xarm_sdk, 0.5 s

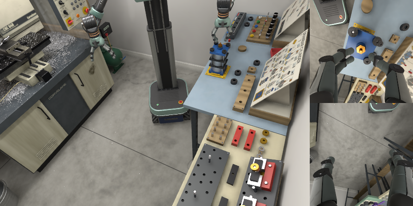R 438 -361 1097, 12 2 -99, 0 100 2, 126, tips 0 -75 146, 12 74 147, -12 74 147. L 406 395 1094, 0 0 -100, 21 98 0, 34, tips 0 26 145, 12 -25 146, -12 -25 146. Base. Camera 1573 85 1866, -67 -11 -74, 1 99 -15
right.set_servo_cartesian([437.8, -361.1, 1097.2, 178.7, 6.7, -180.0])
right.set_gripper_position(850)
right.move_thumb(0.0, -74.9, 145.6)
right.move_index(11.5, 73.6, 146.7)
right.move_middle(-11.5, 73.6, 146.7)
left.set_servo_cartesian([405.7, 394.9, 1094.3, 180.0, 0.1, 167.7])
left.set_gripper_position(229)
left.move_thumb(0.0, 26.0, 144.9)
left.move_index(11.5, -25.1, 146.3)
left.move_middle(-11.5, -25.0, 146.1)
base.move(0.0, 0.0, 0.0)

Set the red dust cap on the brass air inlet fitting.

right.set_servo_cartesian([440.4, -360.0, 1096.5, 178.7, 6.5, -180.0])
left.set_servo_cartesian([408.2, 395.0, 1092.9, 180.0, 0.0, 167.7])
left.set_gripper_position(230)
left.move_thumb(0.0, 25.7, 145.1)
left.move_index(11.5, -25.0, 146.3)
left.move_middle(-11.5, -24.8, 146.2)
base.move(-30.6, -4.8, 0.9)
